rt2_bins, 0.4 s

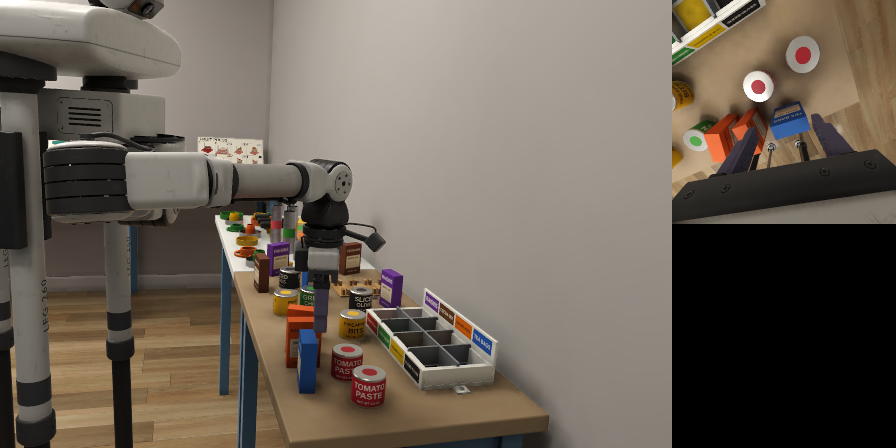R 567 -87 123, 1 0 -100, 9 -100 0, 74. Base. Camera 621 -958 452, -4 98 -20, 100 6 6

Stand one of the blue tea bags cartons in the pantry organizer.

0 113 120 132 128 130 149 83 128 128 128
